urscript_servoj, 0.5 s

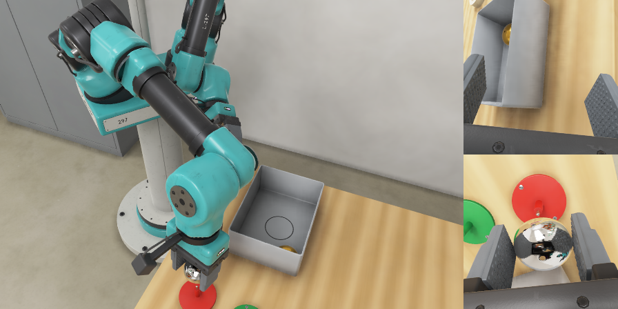R joints -8 60 55 -31 69 -92, 827 -230 92, 6 -14 -99, -93 -37 0, 54. L joints -33 44 122 27 -46 91, 597 -46 103, 85 -32 -42, -52 -34 -79, 94. Camera 1142 -352 684, -62 38 -69, 51 86 1
servoj([-0.1354, 1.0536, 0.9536, -0.5386, 1.1958, -1.6065]) # right
rq_move(109) # right
servoj([-0.5688, 0.7602, 2.1257, 0.4660, -0.8103, 1.5841]) # left
rq_move(0) # left

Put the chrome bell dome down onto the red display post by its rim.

servoj([-0.1072, 1.0644, 0.9389, -0.5412, 1.1901, -1.6063]) # right
rq_move(120) # right
